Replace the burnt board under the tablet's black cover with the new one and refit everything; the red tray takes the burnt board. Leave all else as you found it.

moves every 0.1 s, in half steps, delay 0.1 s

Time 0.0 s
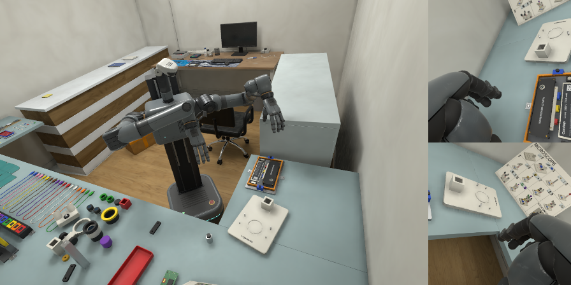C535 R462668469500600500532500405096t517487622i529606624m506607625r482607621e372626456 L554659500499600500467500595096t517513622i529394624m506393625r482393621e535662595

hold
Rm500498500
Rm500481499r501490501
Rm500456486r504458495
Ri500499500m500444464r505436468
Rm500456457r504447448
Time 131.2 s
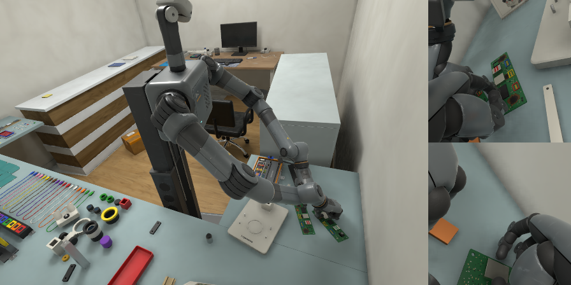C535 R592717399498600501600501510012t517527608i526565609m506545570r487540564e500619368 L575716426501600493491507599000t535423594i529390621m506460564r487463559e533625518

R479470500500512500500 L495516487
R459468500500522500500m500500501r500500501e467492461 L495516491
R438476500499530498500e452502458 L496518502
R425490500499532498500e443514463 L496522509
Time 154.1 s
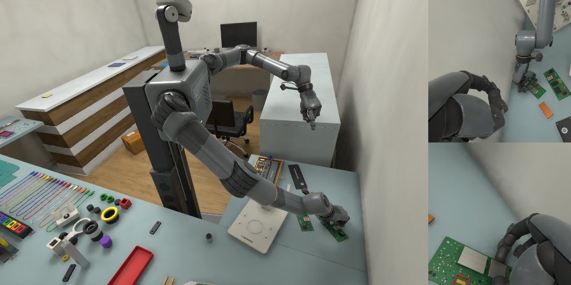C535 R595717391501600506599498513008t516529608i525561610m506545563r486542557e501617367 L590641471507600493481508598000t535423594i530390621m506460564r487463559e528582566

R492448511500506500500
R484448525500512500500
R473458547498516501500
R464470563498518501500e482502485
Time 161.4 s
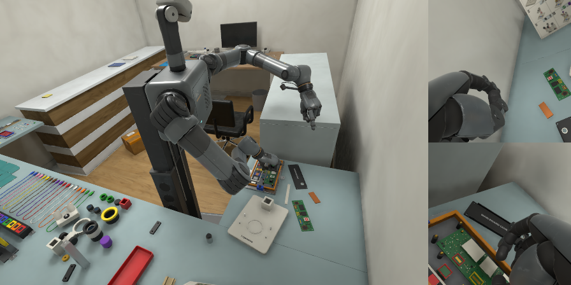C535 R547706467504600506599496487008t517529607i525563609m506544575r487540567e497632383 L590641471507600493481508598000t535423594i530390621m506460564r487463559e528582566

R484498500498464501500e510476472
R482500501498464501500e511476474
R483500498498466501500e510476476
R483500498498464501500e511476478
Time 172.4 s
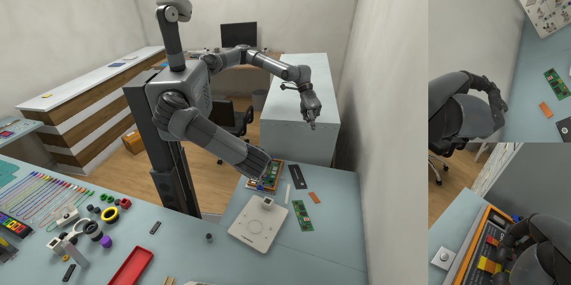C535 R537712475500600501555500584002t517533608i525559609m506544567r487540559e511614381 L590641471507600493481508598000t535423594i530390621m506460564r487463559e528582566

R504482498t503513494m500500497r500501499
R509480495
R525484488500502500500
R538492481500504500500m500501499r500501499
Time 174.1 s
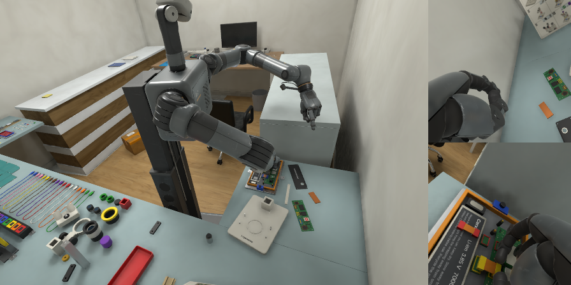C535 R547712470497600496558505581002t517533608i525559609m506545563r487542557e516608384 L590641471507600493481508598000t535423594i530390621m506460564r487463559e528582566

hold
hold
hold
hold
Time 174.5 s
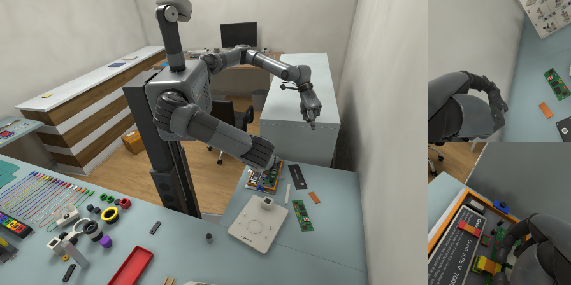C535 R546712470497600496558505581002t517533608i525559609m506545563r487542557e516607384 L590641471507600493481508598000t535423594i530390621m506460564r487463559e528582566

R499500498
R499502498
R497506499
hold
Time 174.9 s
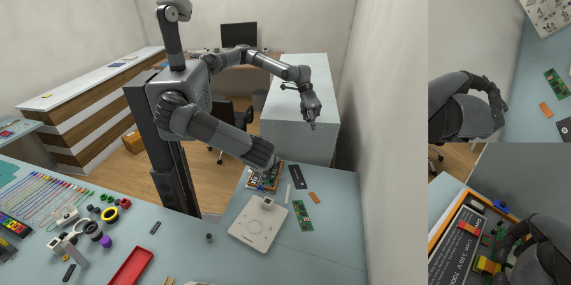C535 R546712470497600496558505581002t517533608i525559609m506545563r487542557e516608384 L590641471507600493481508598000t535423594i530390621m506460564r487463559e528582566

R500502500
hold
hold
Rt502510495i499492496r500501500
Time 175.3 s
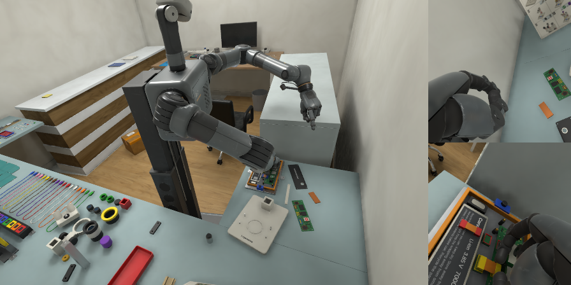C535 R546713470497600496558505581002t517533608i525559609m506545563r487542557e516608384 L590641471507600493481508598000t535423594i530390621m506460564r487463559e528582566

Rt501503499i500497499
Rt500499500i500501500r500499500
Rt500498500r500499500
Rt500497500i500503500
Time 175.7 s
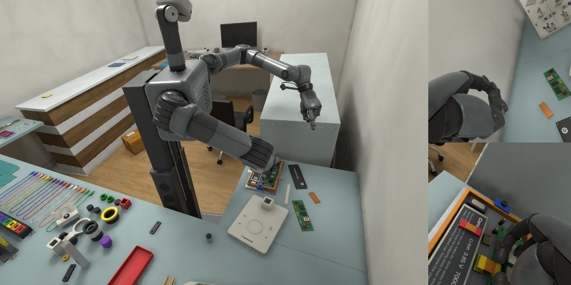C535 R546713470497600496558505581003t517533608i525559609m506545563r487542557e516608384 L590641471507600493481508598000t535423594i530390621m506460564r487463559e528582566

Rm500500502r500500502
Rm500499505r500499505
Rm500498507r500500506
R500498500m500499508r500499506
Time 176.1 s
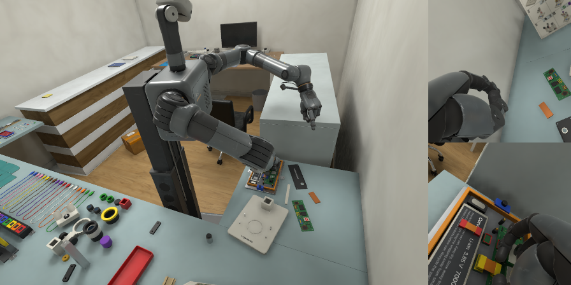C535 R546713470497600496558505581006t517531608i525562609m506544567r487541560e516608384 L590641471507600493481508598000t535423594i530390621m506460564r487463559e528582566

R500490500m500500506r500499505
R498482501
R496472509502498499500m500500502r500500502
R493466520t501501499i500499499
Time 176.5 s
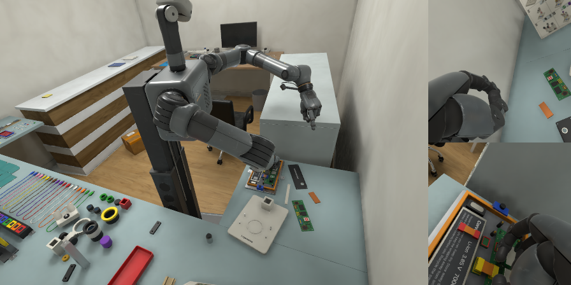C535 R546710470497600496558505581006t517530608i525562609m506544574r487540566e516607384 L590641471507600493481508598000t535423594i530390621m506460564r487463559e528582566

R482474537504498498500t501503498i500497498
R473488554505498497500t501502500i500499500
R474502553505498497500t501503499i500497499
R481510540504498498500t501507497i500494497m500500497r500500497
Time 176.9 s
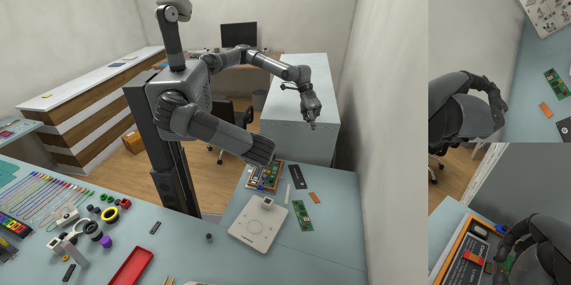C535 R542706480499600499557501582003t518532607i525560608m506543574r487540566e517606385 L590641471507600493481508598000t535423594i530390621m506460564r487463559e528582566

R491516521t499500500i500501500m500500501r500500501
R497516506t499498501r500500501
R498510501
Ri500501501
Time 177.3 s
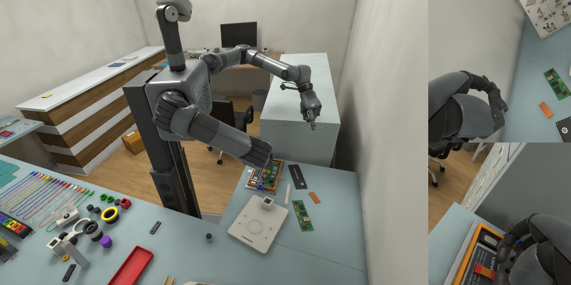C535 R540709484499600500556500583002t517533607i525560608m506543575r487540566e515611389 L590641471507600493481508598000t535423594i530390621m506460564r487463559e528582566

hold
hold
R502504499
R503510496e499504503
R501512497e499506503
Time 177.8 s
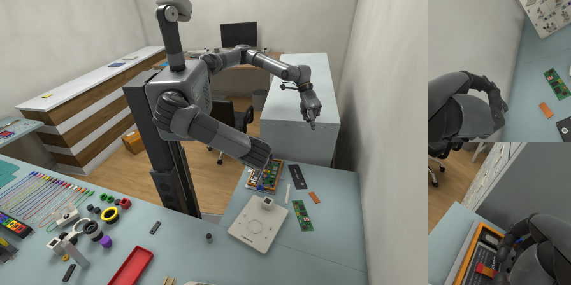C535 R540710484499600500556500583003t517532607i525560609m506543575r487540567e515612389 L590641471507600493481508598000t535423594i530390621m506460564r487463559e528582566

R502512499e496508502
R500510500e494508501
R500508500e496506500
Re497504499
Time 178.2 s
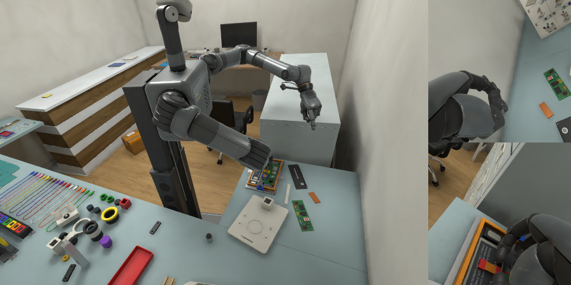C535 R540712483499600500556500583003t517532607i525560609m506543575r487540567e514614389 L590641471507600493481508598000t535423594i530390621m506460564r487463559e528582566

R500502500502500499500
hold
Rt500503500i500497500
Rt500505500i499495500
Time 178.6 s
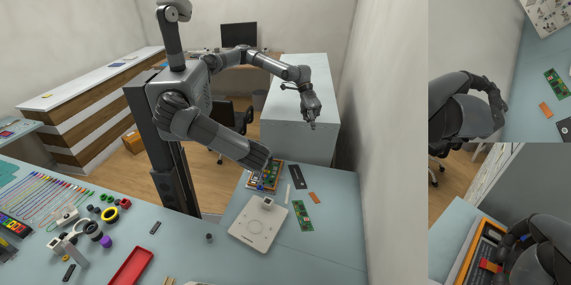C535 R541713483500600501556499583003t517532607i525560609m506543575r487540567e514615389 L590641471507600493481508598000t535423594i530390621m506460564r487463559e528582566

Rt500505500
Rt500504500i499495500
R499500498t501501499i500498499m500500499
Rt501506497i499494496m500500497r500500497
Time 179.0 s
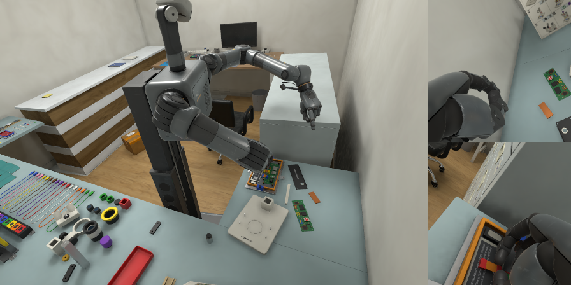C535 R541713483500600501556499583000t517535608i525557610m506543575r487540567e514615389 L590641471507600493481508598000t535423594i530390621m506460564r487463559e528582566

Rt502510494i499490493
Rt502511494m500500497r500500497
Rt502512494i499488493m500500497r500500497
Rm500500497r500500497
Rm500500497r500500497
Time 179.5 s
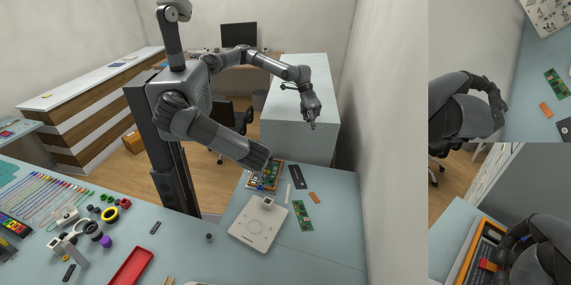C535 R540713483500600501556499583000t517535608i525557609m506544571r487540563e514615389 L590641471507600493481508598000t535423594i530390621m506460564r487463559e528582566

Rm500500497r500500497
hold
Rm500500497r500501497
R500494500
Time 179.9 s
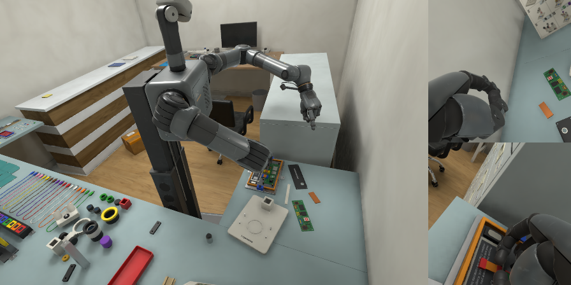C535 R540713483500600501556499583000t517535608i525557609m506544568r487540559e514615389 L590641471507600493481508598000t535423594i530390621m506460564r487463559e528582566

R500488500m500500497
R504482500m500501498r500501499
R511480496
R524486489
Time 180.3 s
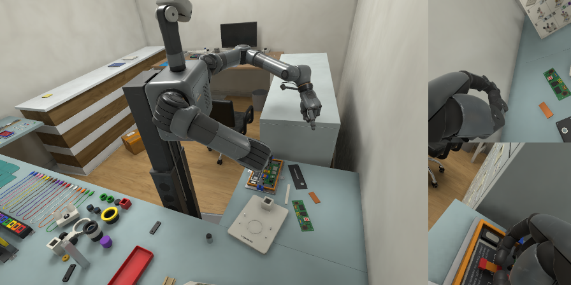C535 R541710483500600501556499583000t517535608i525557610m506544565r487541557e515613388 L590641471507600493481508598000t535423594i530390621m506460564r487463559e528582566

R536492482500502500500e512478500
R538502481
R531508485498502501500
R516514491
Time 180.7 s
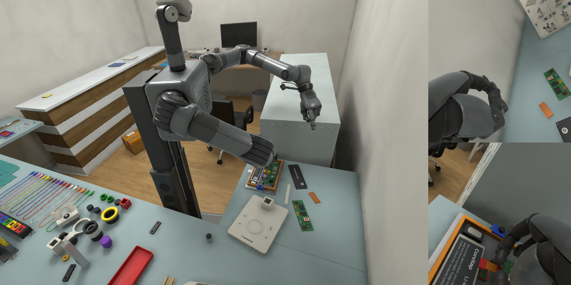C535 R548709480500600501557499582000t517535608i525557610m506545564r487542557e517609388 L590641471507600493481508598000t535423594i530390621m506460564r487463559e528582566

R504514498
hold
R500502500
hold
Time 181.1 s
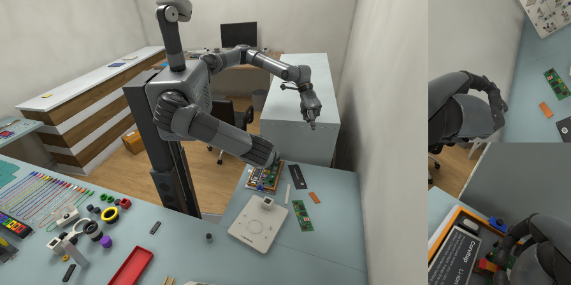C535 R549711479499600500557500582000t517535608i525557610m506545564r487542557e516610389 L590641471507600493481508598000t535423594i530390621m506460564r487463559e528582566

hold
R502502499498502501500
R504506498496504502500
R504508498
R500508500
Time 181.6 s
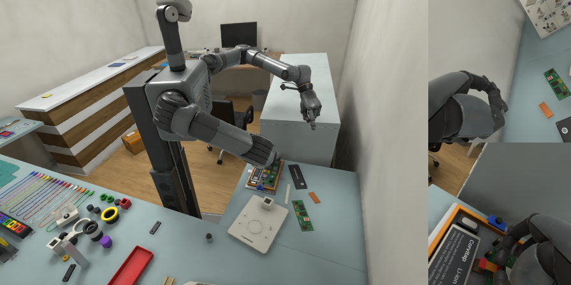C535 R550712479498600499559502581000t517535608i525557610m506545564r487542557e517610390 L590641471507600493481508598000t535423594i530390621m506460564r487463559e528582566

hold
hold
Rt502509496i500491495m500500499r500501500
Rt501503499i500497499m500500499r500501500
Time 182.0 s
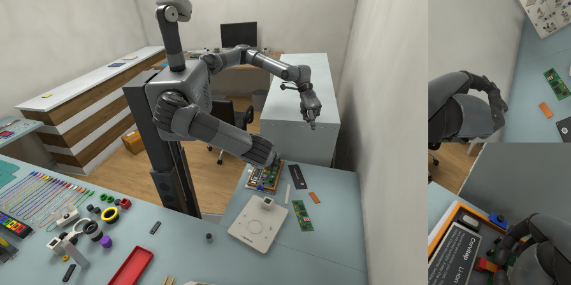C535 R550713479498600499559502581000t517535608i525557610m506545564r487542557e516611391 L590641471507600493481508598000t535423594i530390621m506460564r487463559e528582566

Rt500499500i500501500m500500501r500499500
Rt500498500m500500501r500499500
Rt500497500i500503500
Rt500497500i500504500m500500502r500500502
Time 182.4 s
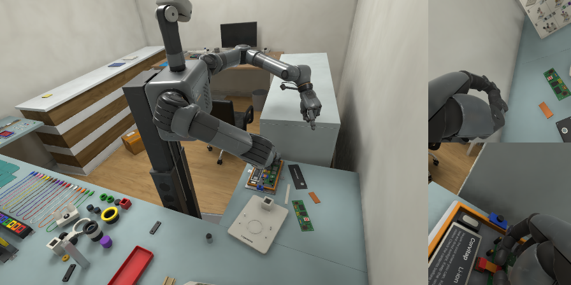C535 R550713479498600499559502581000t517534608i525557609m506545564r487542557e516611391 L590641471507600493481508598000t535423594i530390621m506460564r487463559e528582566

Rm500499505r500499505
Rm500499507r500498506
Rm500499507r500499506
R500494500m500500505r500500505
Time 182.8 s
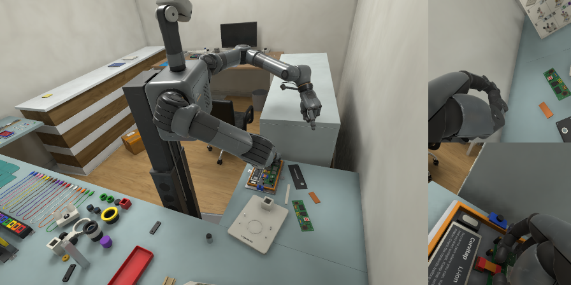C535 R550713479498600499559502581004t517532608i525561610m506544569r487541561e516611391 L590641471507600493481508598000t535423594i530390621m506460564r487463559e528582566

R500490500t501504499i500496499m500500504r500500504
R498492501500488500500t500506499i499494499
R495496503503474501500t500505500
R495498503502466499500t500503500i500495500
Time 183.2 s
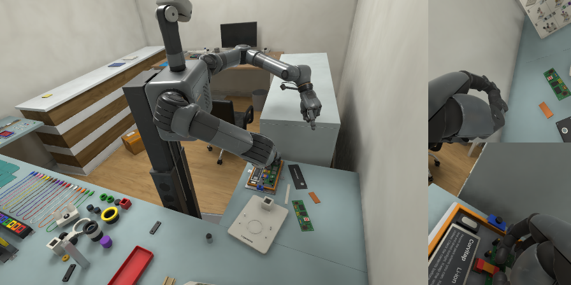C535 R550712479498600499556502583000t517534607i525558609m506543575r487540566e517609391 L590641471507600493481508598000t535423594i530390621m506460564r487463559e528582566

R493500504502464499500t500502500i499495500
R494500506502464499500t500503500
R495500503500464500500t500503500i500497500
R495500503500466500500t500504500
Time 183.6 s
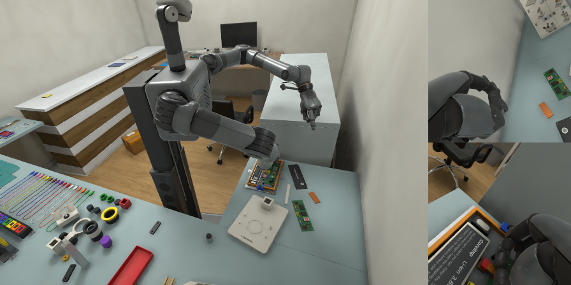C535 R549712480499600500532500595000t517538608i524552609m506543575r487540567e520605393 L590641471507600493481508598000t535423594i530390621m506460564r487463559e528582566

R495500503502472499500t501502499i500497499
R496500502502482499500t502511493i499488492m500500498r500500498
Rt501508495i499491494m500500497r500500497
Rt501503498i500497498
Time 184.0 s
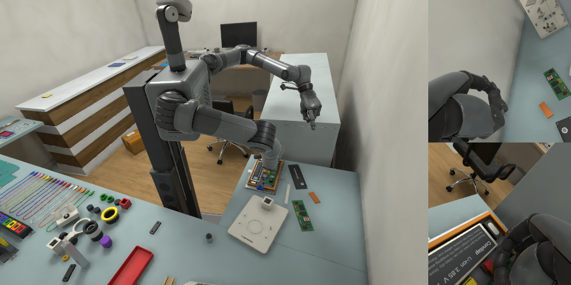C535 R548712480500600501512499599000t517540607i524550609m506543575r487540566e521602397 L590641471507600493481508598000t535423594i530390621m506460564r487463559e528582566

Rt501501500i500499500m500500497r500500497
Rt501500500i500499500m500500497r500500497
R500506500i500499500m500500497r500500497
R500512500i500499499m500500497r500501498
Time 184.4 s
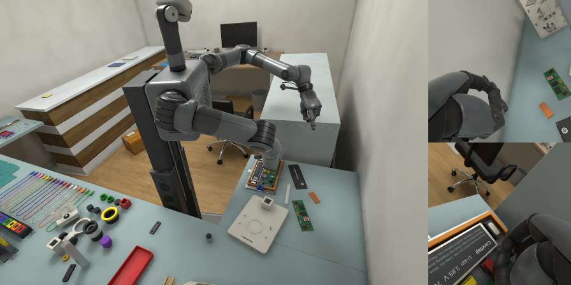C535 R548712480500600501512499599000t516539607i524550609m506543570r487540562e521602398 L590641471507600493481508598000t535423594i530390621m506460564r487463559e528582566

R498514501500504500500
R497516499498508501500t502507497i500495496m500501500r500501500
R498518496498510501500t504517490i499485489
R498522496500510500500t506526482i498478480m500501499r500501499
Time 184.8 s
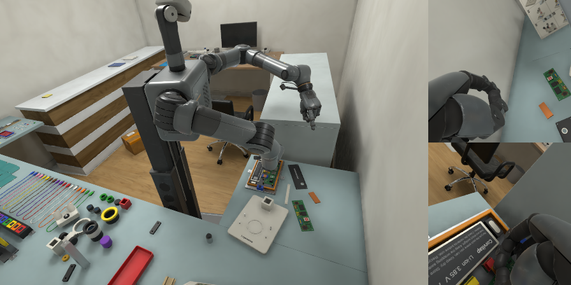C535 R548713480500600501515499599000t516540606i524549607m506544568r487541561e521604398 L590641471507600493481508598000t535423594i530390621m506460564r487463559e528582566

R499524494500512500500t507527482i498477480m500500497r500501498
R501526490498512501500t508524484r500501497
Rt504491508i501511509m500500499r500500499
R501516490t503490508m500499503r500499503
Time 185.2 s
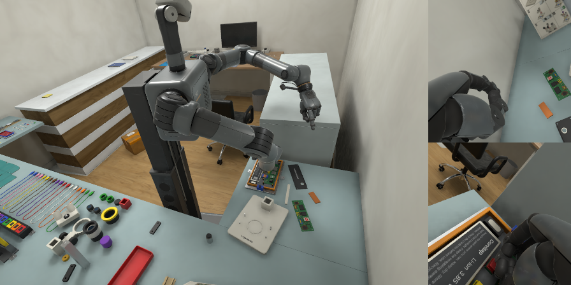C535 R547715481499600502523499597000t514552599i523538599m506544566r487542558e519607396 L590641471507600493481508598000t535423594i530390621m506460564r487463559e528582566

Rm500499506r500498505
Rr500499505
R499518494497500499500m500500504r500499504
R500510496497492499500m500501503r500500503
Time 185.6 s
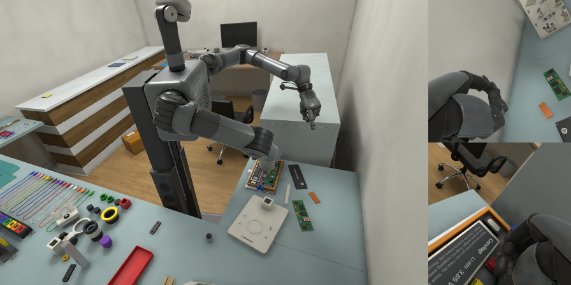C535 R547715480500600502523499597000t514550601i524541601m506543571r487541563e519607396 L590641471507600493481508598000t535423594i530390621m506460564r487463559e528582566

R500500496498484501500m500501503
R500492496500484500500m500501503
R498488492499490498500r500500501
R493490479m500500502
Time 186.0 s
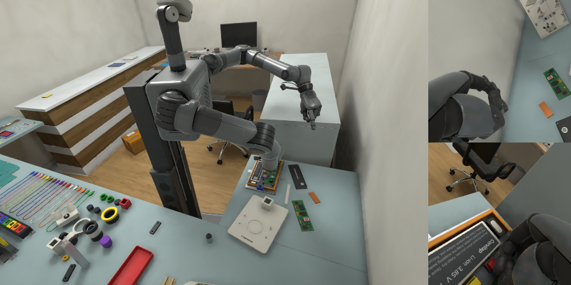C535 R547714480499600501513499599000t514550604i524543604m506544573r487541566e521605398 L591642472507600493481508598000t535423594i530390621m506460564r487463559e528582566

R485492465
R481500462
R483504466
R491508480501502502500
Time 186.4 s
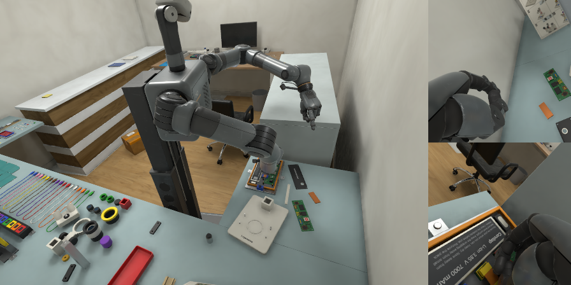C535 R544713473500600501512499599000t514550604i524544605m506544574r487540566e520603392 L590641471507600493481508598000t535423594i530390621m506460564r487463559e528582566

R496512493501504502500
R498514496500508500500
R497518495497512499500
R497522495498512501500
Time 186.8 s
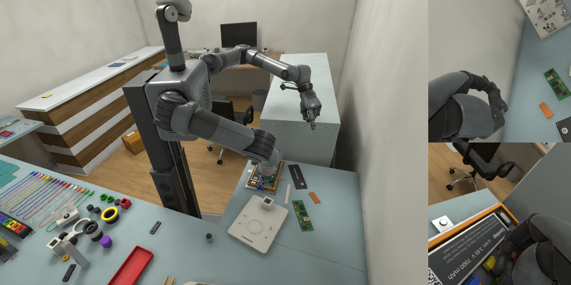C535 R544714472500600501517499599000t514550603i524544604m506543574r487540566e518605388 L590641471507600493481508598000t535423594i530390621m506460564r487463559e528582566

R497524495498510501500
R497524495498506501500
R497524495
hold
